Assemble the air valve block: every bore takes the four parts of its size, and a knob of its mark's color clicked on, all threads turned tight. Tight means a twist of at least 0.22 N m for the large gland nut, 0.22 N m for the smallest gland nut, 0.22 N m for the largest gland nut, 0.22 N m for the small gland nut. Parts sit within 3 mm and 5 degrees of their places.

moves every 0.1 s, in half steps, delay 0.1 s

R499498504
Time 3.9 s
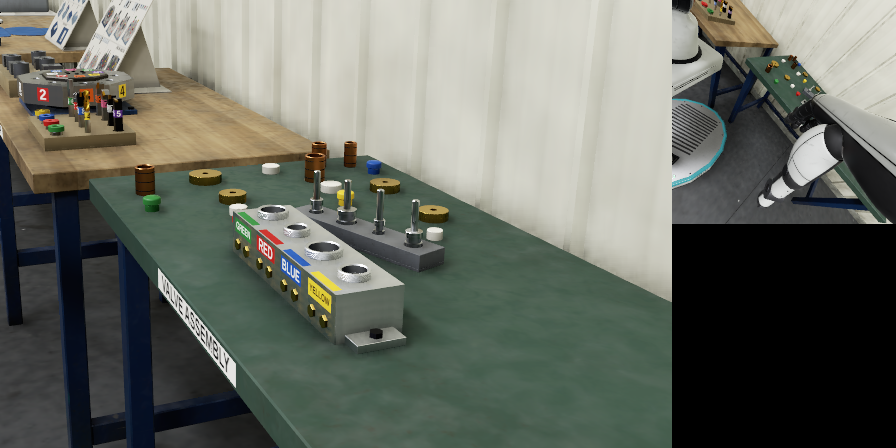C518 R372552484500600500568500574136t521485675i530648677m506649678r482650673l460647646e332463554

B499497500
B496488500
R502500500 B493475500
B490463500
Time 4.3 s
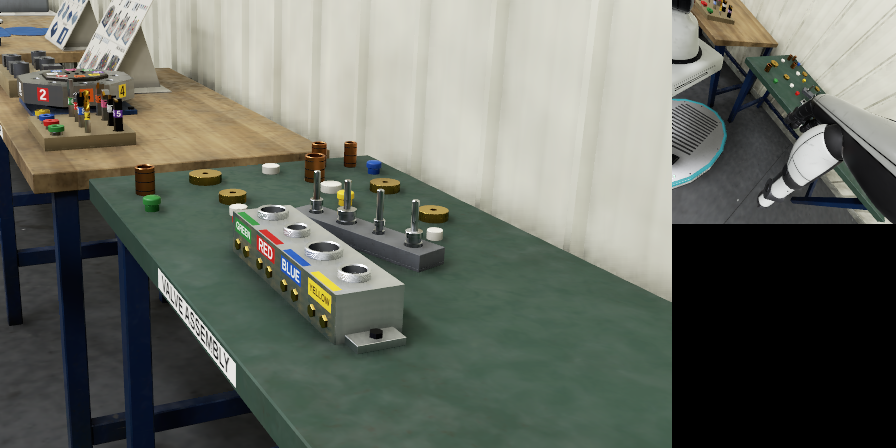C518 R376552478501600499568500573136t521485675i530648677m506649678r482650673l460647646e335463549

B487454501
B485447501
B483441501
B482439500
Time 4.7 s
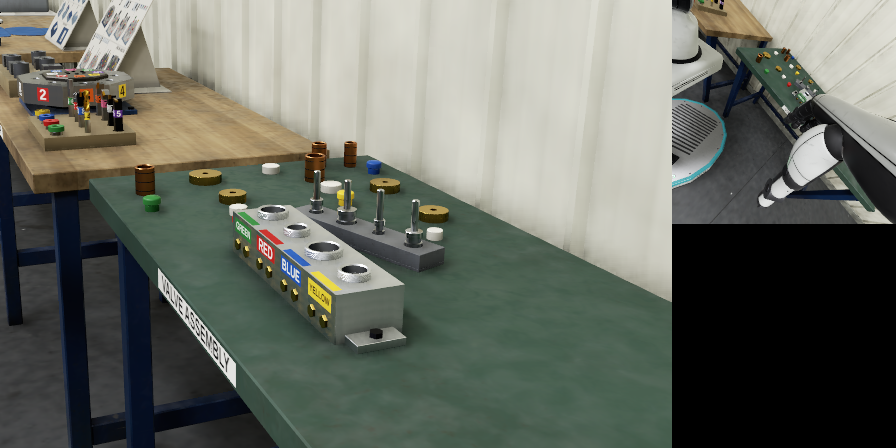C518 R387553459500600500568500574136t521485675i530648677m506649678r482650673l460647646e347463529

B482438500
B483441501
B485447501
B488455500
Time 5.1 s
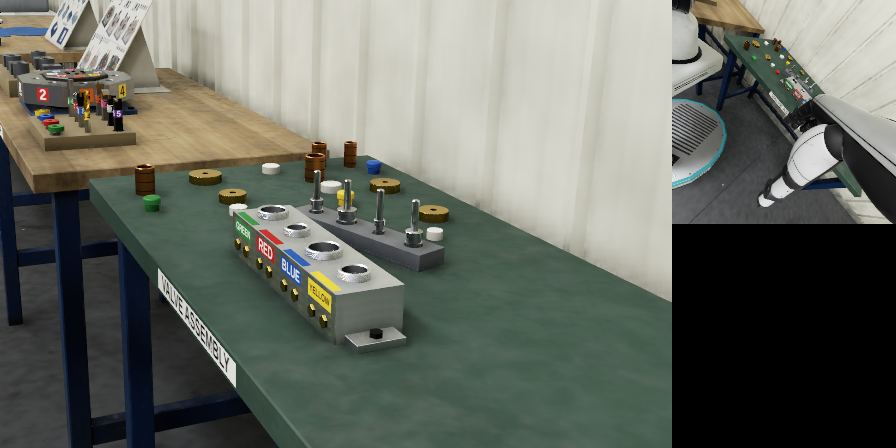C518 R403553434500600500568500574136t521484675i530648677m506649678r482650673l460647646e360463506

B490463500
B493475501
B496487501
hold
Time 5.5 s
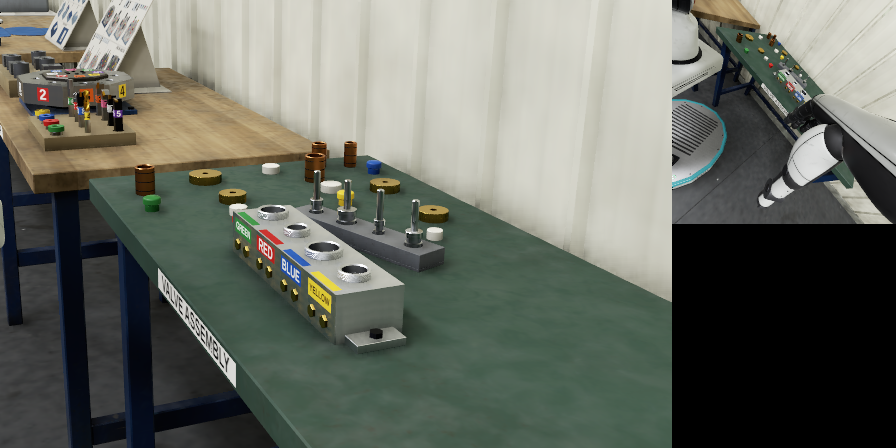C518 R408553426500600500567500574136t521484675i530648677m506649678r482650673l460647646e367463496

hold
hold
hold
hold
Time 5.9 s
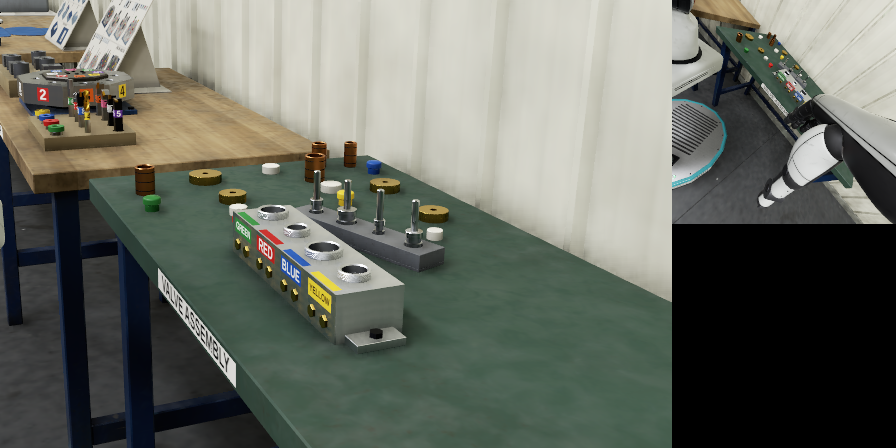C518 R408553426500600500567500574136t521484675i530648677m506649678r482650673l460647646e367463496

Ri501500500r500497501
R499498504i502500500m501500500r500465500l501486506
Ri503500500m502500500r501423476l505444506
Rm503500500r503420439l510414475
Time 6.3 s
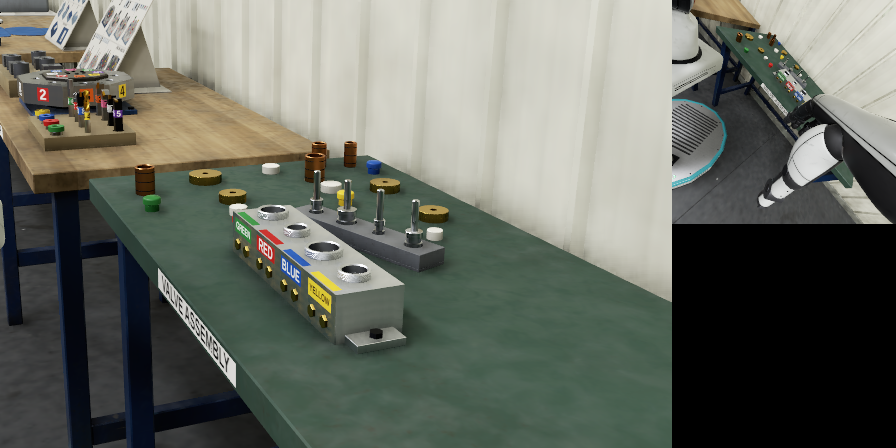C518 R408552426500600500567500574136t521485675i532648677m507649678r482604669l462622654e367463496

Rr503452432l509432438
Rr502487456l504471442
Rl500498468
Rl501501493
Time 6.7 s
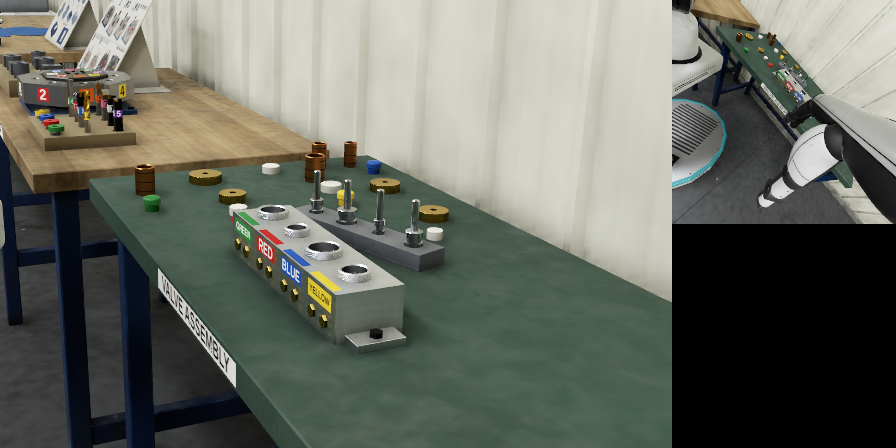C518 R407552426500600500567500574136t521484675i533648677m509649678r486556599l469554588e367463496

R505498505t500503501i501494501m500497500r500501494l501501495
R518500514500502498500t500509501i501488501m500491500
R537502525501504494500t500511501i500486500m500488500l500501497
R556504537499506490500t500511500i500489500m500488500
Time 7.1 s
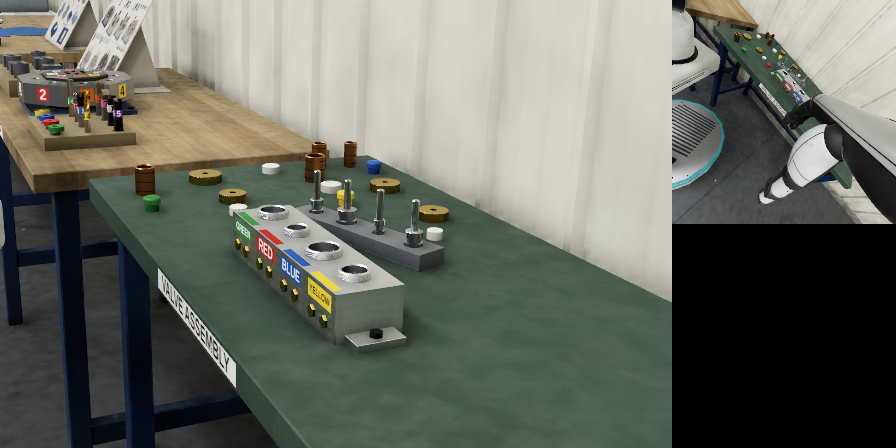C518 R412553429502600500569498573123t522493677i534635678m509640678r486557594l470555585e367462498

R571506547500510488500t500511500i500489500m500488500
R579506557500512486500t500512500i500488500m500488500
R583506559500512486500t500513500i500488500m500488500
R585508561500512484500t500512500i500488500m500488500
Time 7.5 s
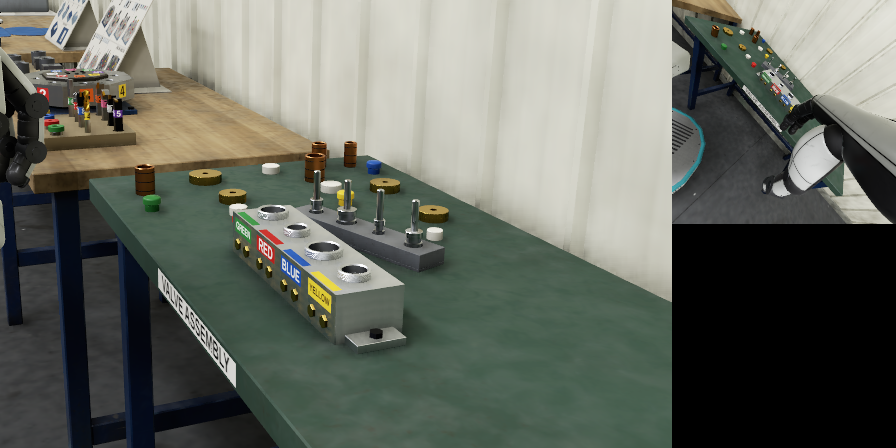C518 R429555440511599500574492567093t522508677i534620678m509624678r486557594l470556584e368459506

R585510563500512484500t500511500i500488500m500488500
R584508565502514484500t500510500i500488500m500488500
R584508567502514484500t500510500i500489500m500488500
R584508565500514484500t500510500i500495500m500489500
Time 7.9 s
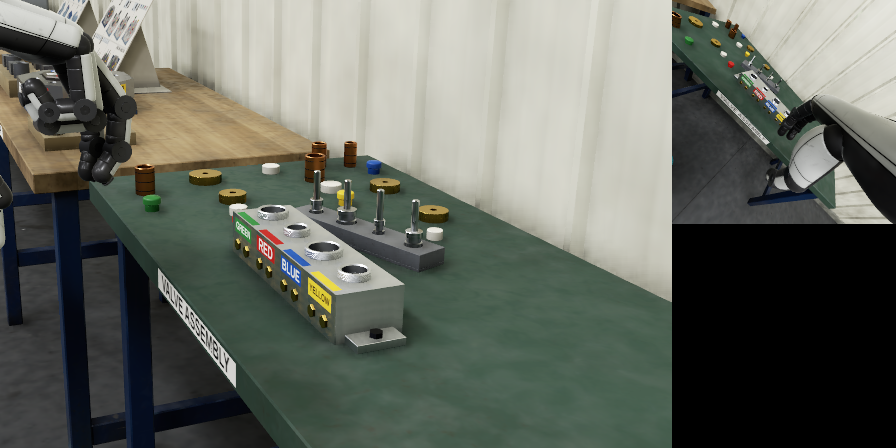C518 R448557454520598499579484559063t521522677i534604678m509608678r486557594l470556584e368457514

R582508565500514484500t500510500i500497500m500495500
R582508567500514484500t500499500i500498500m500499500
R582508567500514484500t500507499i500493499m500495499r500500498l500500498
R582506569500516484500t500502500i500499500m500498500r501500500l501500500
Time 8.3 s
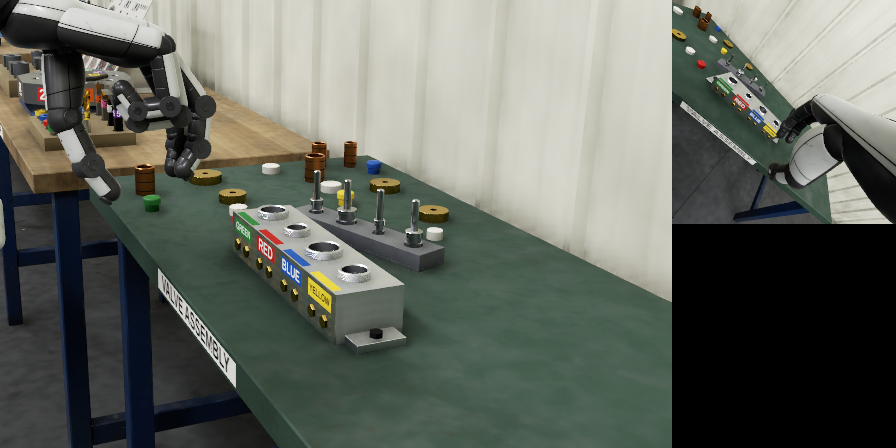C518 R466559467529596496583477551051t521529676i534599678m509602678r486557593l470556584e368456521

R582504571500516486500t500508499i500498499m500497499r500500499
R582504571500516486500t500500501i500503500m500501500r500500501l500500501
R580504571500516486500t500499500
R577502573500516488500
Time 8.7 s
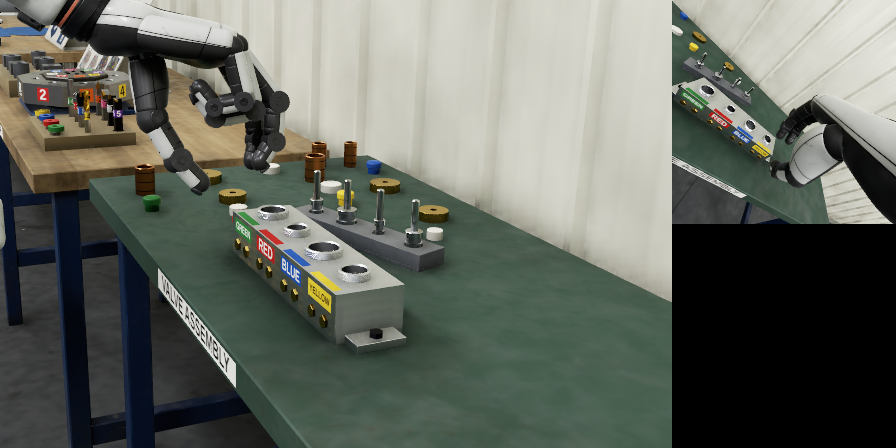C518 R487560484537593492587469539047t521532677i534600678m509600677r486557594l470556584e367455525

R579500577499516490500t500499500
R577498576499516492500
R577500578501516494500
R574498582501516496500
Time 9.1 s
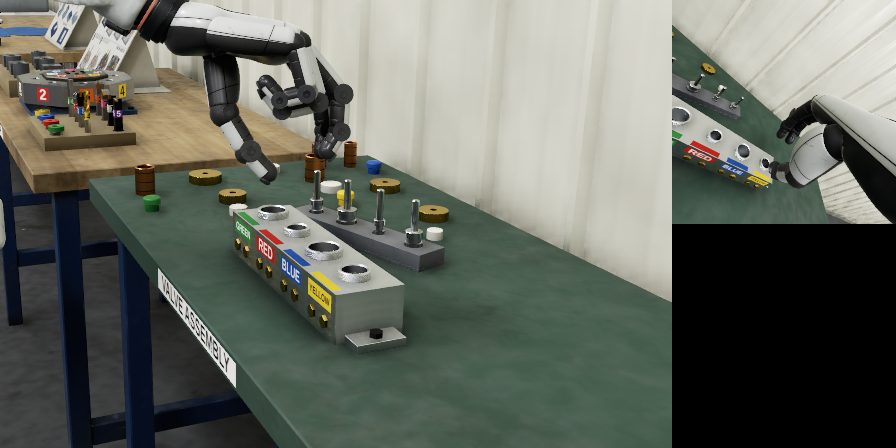C518 R504561501538592487590467528047t521532677i534601678m509600677r486557594l470556584e370455528

R570496582500516498500
R570494586502516502500
R564494581503514504500
R548492565502510502500
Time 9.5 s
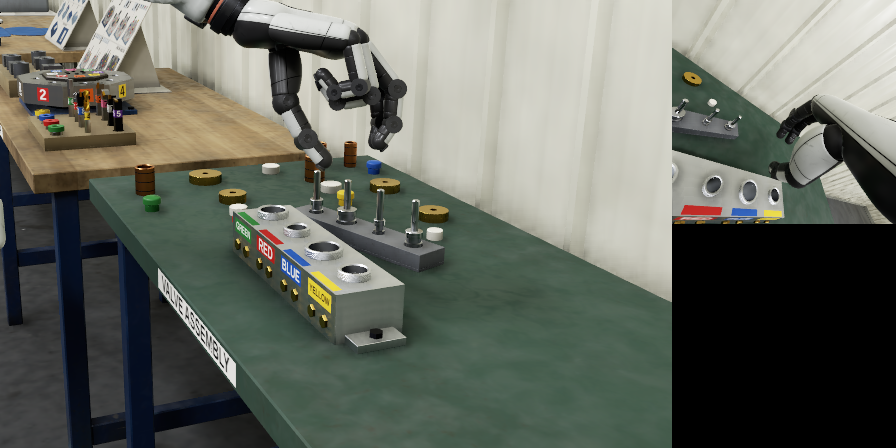C518 R516561516533593485594469517047t521532677i534601678m509601677r486557594l470556584e377457530

R529492542502508502500
R524490529502506500500
R524490529502504502500
R524494531502504502500
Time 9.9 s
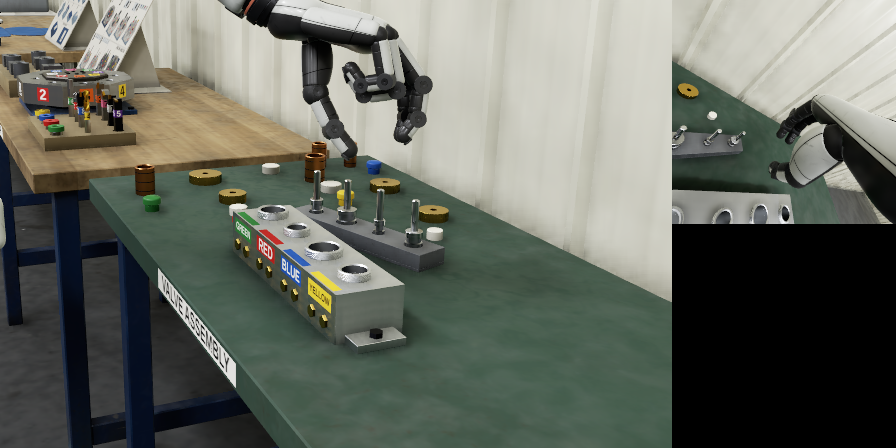C518 R523561526530594484595472511047t521532677i534601678m509601677r486557594l470556584e382458531

R535494545503508506500
R550490567506510513500
R560490584510512517500
R565490589512512518500
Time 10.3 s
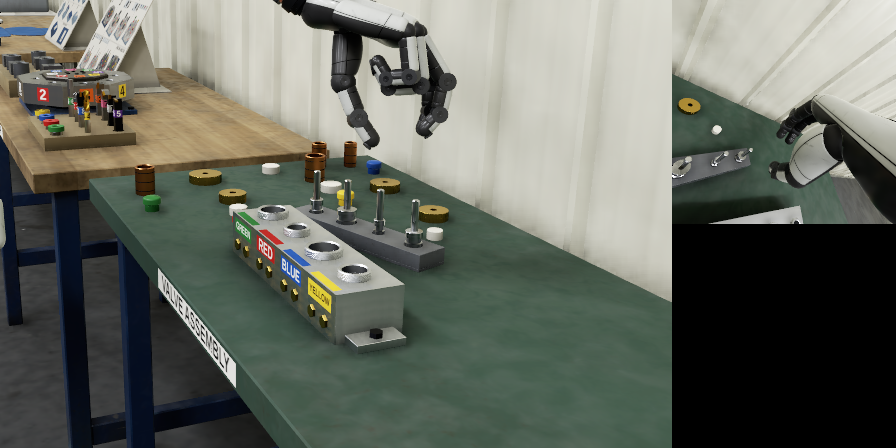C518 R531560538520597486598480503047t521532677i534601678m509601677r486557594l470556584e392461535

R562490585512510518500
R555492578512506516500
R544492568512502514500
R533492559513502510500
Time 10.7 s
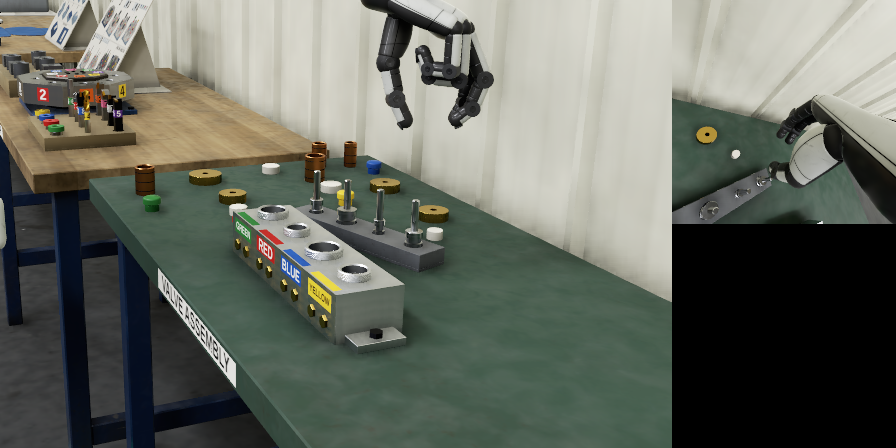C518 R543559556505600494600495497047t521532677i534601678m509601677r486557594l470556584e407469540

R521492543511500507500
R511494528507500505500
R504496513506500501500
R499496504
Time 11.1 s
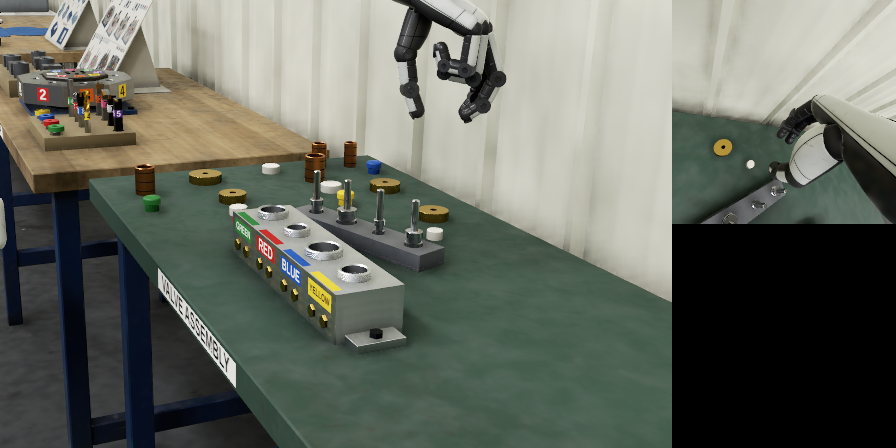C518 R546558564500600500600500496047t521532677i534601678m509601677r486557594l470556584e413473542

hold
hold
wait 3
R496496498
R494496497
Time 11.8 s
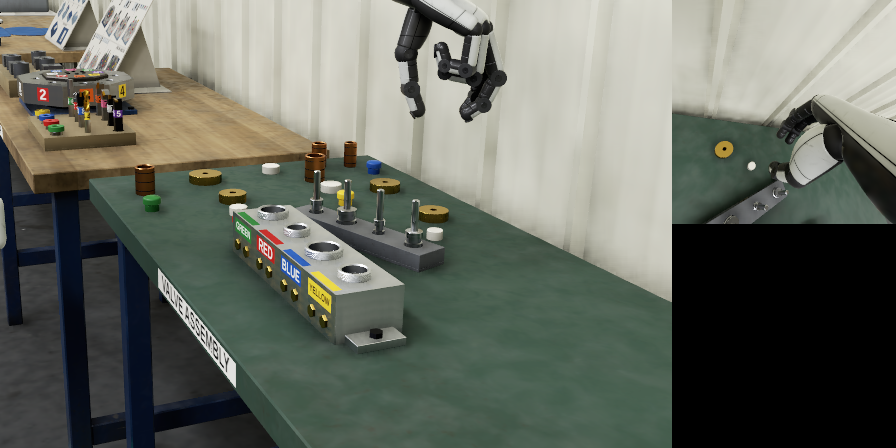C518 R546558564501600500600499496047t521532677i534601678m509601677r486557594l470556584e412473542

hold
hold
R498496500
R498500500
R498510500e500514500
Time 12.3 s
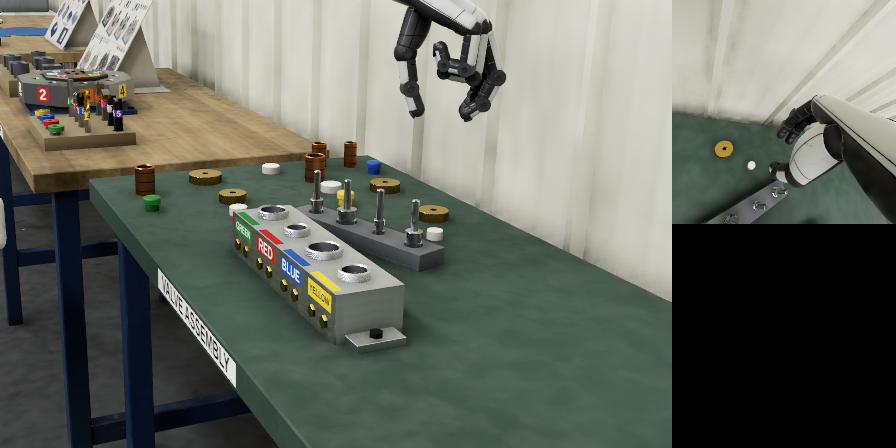C518 R546558563501600500600499496047t521532677i534601678m509601677r486557594l470556584e412473542

R498526500e500530500
R496538499e500540500
R496546499e500544500
R498552500e502544500
